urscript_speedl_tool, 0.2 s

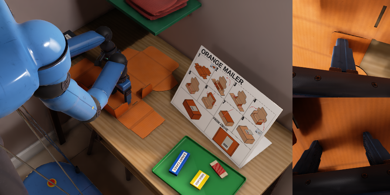R -115 1366 1103, 1 100 1, -72 0 70, 80. L -135 1358 1239, 22 97 -10, -69 23 68, 0. Base. Camera 1381, 0 78 63, 100 0 0

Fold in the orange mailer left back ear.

speedl(in_tool([0.000, 0.000, 0.000, 0.00, 0.00, 0.00]), a=5) # right
rq_move(38) # right
speedl(in_tool([-0.009, 0.029, -0.109, -0.38, -0.01, 0.04]), a=5) # left
rq_move(174) # left
set_base([0.000, 0.000, 0.00])
